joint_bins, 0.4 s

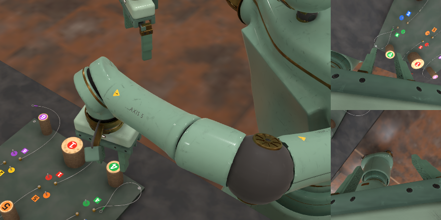R joints 140 54 -93 124 -103 122 -150, 423 -216 225, 0 0 -100, 0 -100 0, 110. L joints 131 14 -106 83 145 -100 142, 565 36 153, -1 -1 -100, 72 -70 0, 40. Torso joints 154. Camera 671 584 898, -25 -63 -74, -93 36 0

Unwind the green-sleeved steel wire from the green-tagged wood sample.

done
